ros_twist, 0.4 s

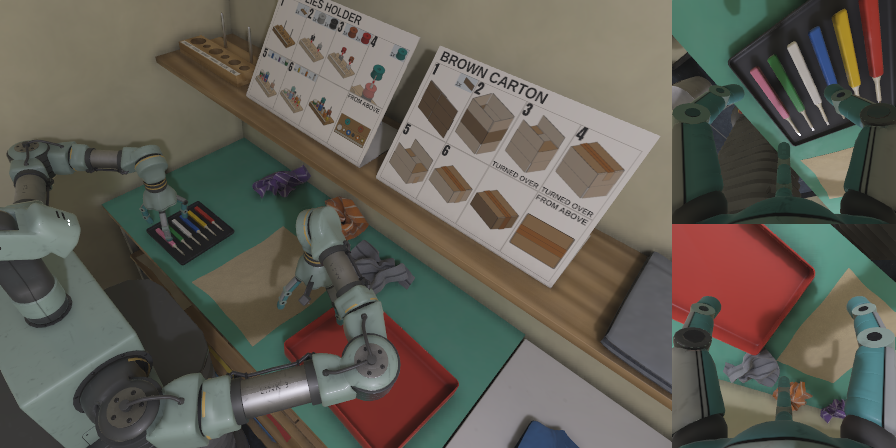R 468 -170 194, 0 0 -100, 0 100 0, 142, tips 0 -82 147, 71 41 147, -71 41 147. L 385 394 69, 0 0 -100, 100 4 0, 99, tips 0 58 147, 50 -29 147, -50 -29 147. Base. Camera 47 -579 1043, 53 46 -71, 70 -71 6

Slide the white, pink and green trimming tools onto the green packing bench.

right_twist: {linear: {x: 0.000, y: 0.000, z: 0.000}, angular: {x: 0.00, y: 0.00, z: 0.00}}
right_gripper: {position: 0.142}
right_thumb: {thumb_x: 0.000, thumb_y: 0.000, thumb_z: 0.000}
right_index: {index_x: 0.000, index_y: 0.000, index_z: 0.000}
right_middle: {middle_x: 0.000, middle_y: 0.000, middle_z: 0.000}
left_twist: {linear: {x: -0.004, y: 0.001, z: -0.066}, angular: {x: 0.00, y: 0.00, z: 0.00}}
left_gripper: {position: 0.100}
left_thumb: {thumb_x: 0.000, thumb_y: 0.000, thumb_z: 0.000}
left_index: {index_x: 0.000, index_y: 0.000, index_z: 0.000}
left_middle: {middle_x: 0.000, middle_y: 0.000, middle_z: 0.000}
cmd_vel: {linear: {x: 0.000, y: 0.000}, angular: {z: 0.000}}
